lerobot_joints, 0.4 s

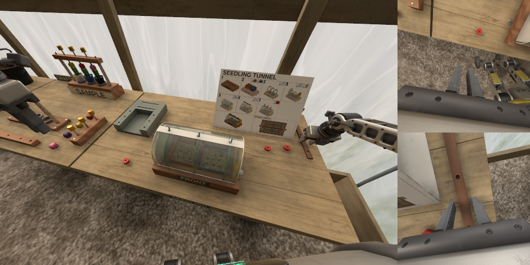R joints 53 68 -76 59 -95 45 10, 477 -581 21, 33 -11 -94, -31 -95 0, 36. L joints 82 72 -64 104 -87 109 12, 401 371 292, -1 -1 -100, -34 -94 1, 14. Torso joints 473. Base. Head -6 47. Camera 119 -8 532, 68 -7 -73, -10 -99 0
{"right_j1.pos": 52.6, "right_j2.pos": 68.0, "right_j3.pos": -75.8, "right_j4.pos": 59.1, "right_j5.pos": -94.7, "right_j6.pos": 45.4, "right_j7.pos": 9.9, "right_grip.pos": 33, "left_j1.pos": 82.1, "left_j2.pos": 71.8, "left_j3.pos": -63.6, "left_j4.pos": 103.7, "left_j5.pos": -87.1, "left_j6.pos": 108.8, "left_j7.pos": 11.9, "left_grip.pos": 12, "t1.pos": 473.4, "forward.pos": 0.0, "left.pos": 0.0, "turn_left.pos": 0.0, "pan.pos": -6.0, "tilt.pos": 47.0}

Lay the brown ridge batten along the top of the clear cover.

{"right_j1.pos": 52.1, "right_j2.pos": 67.3, "right_j3.pos": -75.8, "right_j4.pos": 58.1, "right_j5.pos": -94.4, "right_j6.pos": 44.7, "right_j7.pos": 9.4, "right_grip.pos": 33, "left_j1.pos": 82.1, "left_j2.pos": 71.8, "left_j3.pos": -63.6, "left_j4.pos": 103.7, "left_j5.pos": -87.1, "left_j6.pos": 108.8, "left_j7.pos": 11.9, "left_grip.pos": 12, "t1.pos": 473.4, "forward.pos": -0.1, "left.pos": 0.1, "turn_left.pos": 0.0, "pan.pos": -6.1, "tilt.pos": 47.0}
